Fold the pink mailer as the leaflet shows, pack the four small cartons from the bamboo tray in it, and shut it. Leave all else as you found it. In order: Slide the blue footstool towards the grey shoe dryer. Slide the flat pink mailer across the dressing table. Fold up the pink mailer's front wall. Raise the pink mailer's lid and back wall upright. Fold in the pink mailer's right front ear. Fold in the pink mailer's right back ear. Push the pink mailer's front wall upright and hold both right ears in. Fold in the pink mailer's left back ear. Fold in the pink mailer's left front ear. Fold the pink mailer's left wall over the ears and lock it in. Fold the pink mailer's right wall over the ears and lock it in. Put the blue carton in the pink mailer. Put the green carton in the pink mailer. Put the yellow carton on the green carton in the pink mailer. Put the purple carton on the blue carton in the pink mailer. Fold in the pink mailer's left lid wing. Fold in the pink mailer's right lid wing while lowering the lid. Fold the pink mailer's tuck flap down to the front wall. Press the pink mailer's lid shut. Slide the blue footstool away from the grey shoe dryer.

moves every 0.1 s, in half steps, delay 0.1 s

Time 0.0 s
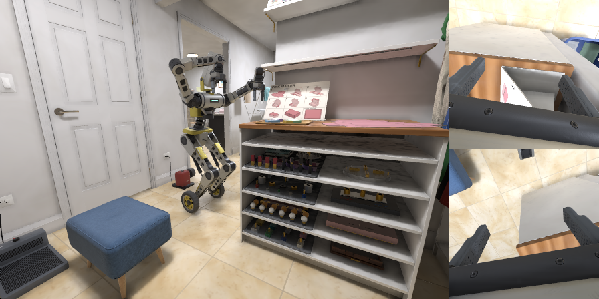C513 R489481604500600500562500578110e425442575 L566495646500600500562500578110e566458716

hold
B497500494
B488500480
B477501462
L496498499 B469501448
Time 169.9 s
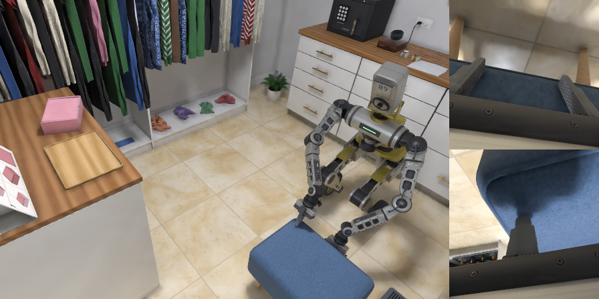C539 R609831499468591473563500422000e632747578 L655875476467590473562499422110e730780496

B504500500
hold
hold
hold
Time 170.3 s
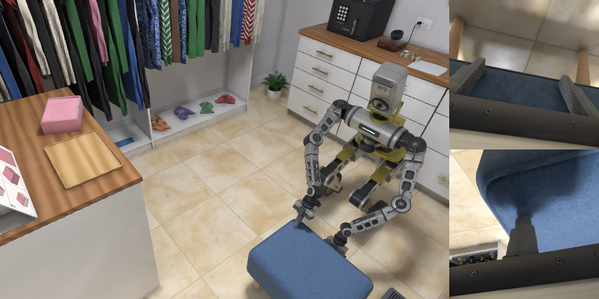C539 R608831498468591473563500422000e631747577 L654875474467590473563499422110e728780495

hold
R500482500500500500540 L510490508500500500500
R502458502500500500540 L520474516
R510424508500500500540 L526450519
R518398519500500500540 L520416516
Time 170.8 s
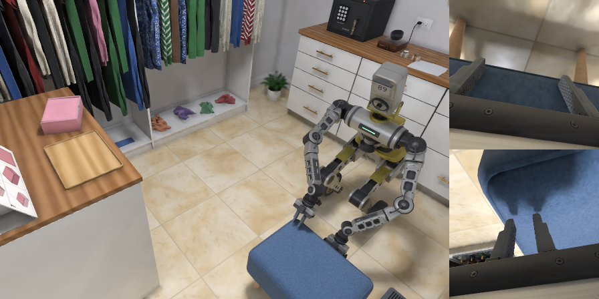C539 R608827499467591473563500422040e629744578 L656873476467591473562499422110e732779493

R519382535502500498540 L512390510
R518384549503500495531 L505378503
R513390567507500493500 L500372500
R510398580508502490500 L500372500
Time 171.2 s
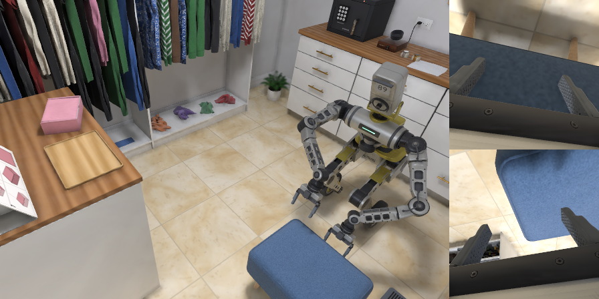C539 R613800507469591474563499423110e617722589 L659848478467590472563499422110e743768482

R505404589508502490500 L500370500
R505408595510500490500 L500370500
R505410597510500488500 L501372504502500498500
R505410595510500488500 L504372509503500495500
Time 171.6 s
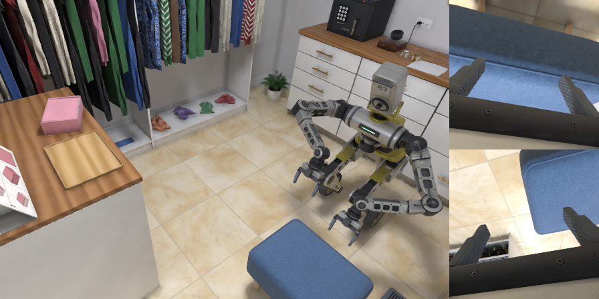C539 R614782524474594479563500422110e611711603 L659824478466590472563499422110e746760477

R505410595510500488500 L506372519505500495500
R503410595510500490500e498460590 L509374527507500493500
R503410595510500490500e504462591 L513378534508500490500
R505408595510500488500e509470586 L514380542510500488500
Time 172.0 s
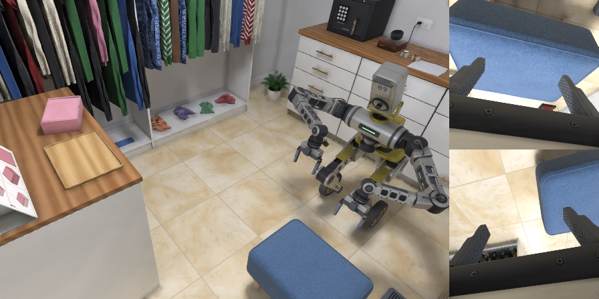C539 R614763544481597484563500422110e609702623 L660797482469592475563500422110e745749473

R505410597510502488500e511478586 L516380548511500485500
R504412593510500490500e513482577 L516380552511500485500
R501424579508500490500 L518380551511500485500e460426496
R502442561507500493500e510496529 L518382551513502485500e467394498
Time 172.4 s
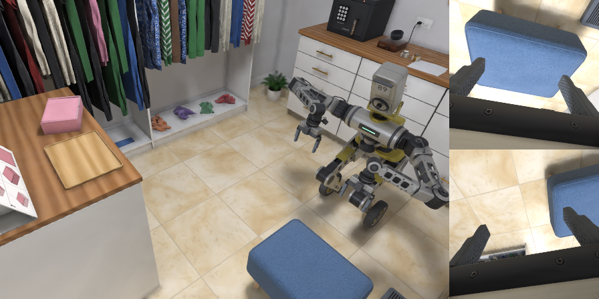C539 R615744564488599490563500422110e612697641 L664771491478596482563500422110e738739471

R501466536505500495500e507496523 L518380551513500485500e477376507
L518382549511500485500e485376515
L514400542510500488500e490392522
L511424533508500490500e496420521
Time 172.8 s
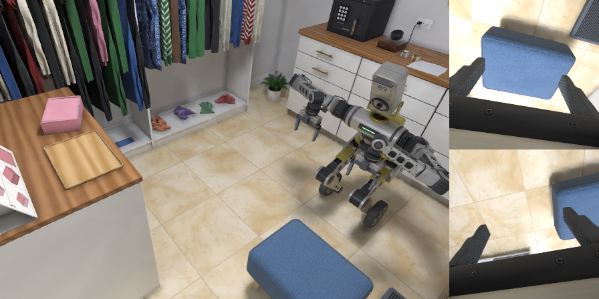C539 R616735573492599493563500422110e613696647 L667746502487599490563500422110e733715473

L506458519e499454515
Le503486504
L500500500
hold
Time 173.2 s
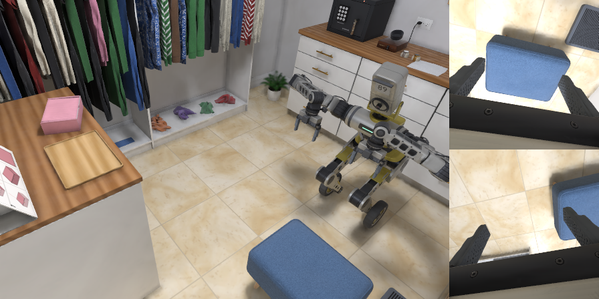C539 R615736573492599493563500422110e613696646 L669736506492599493563500422110e733704476

hold
L500500500
hold
hold
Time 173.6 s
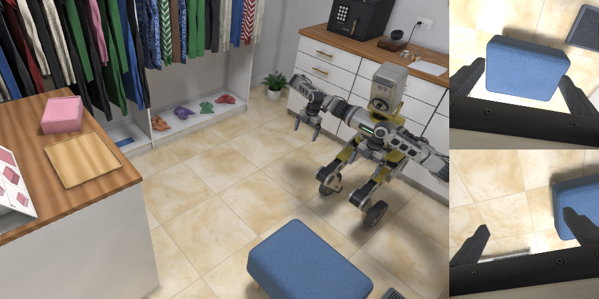C539 R615736572492599493563500422110e613696646 L669736506492599493563500422110e733704476

hold
hold
hold
hold
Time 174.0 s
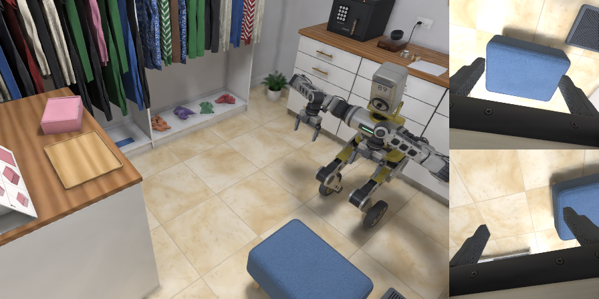C539 R615736572492599493563500422110e613696646 L669736506492599493563500422110e733704476

done
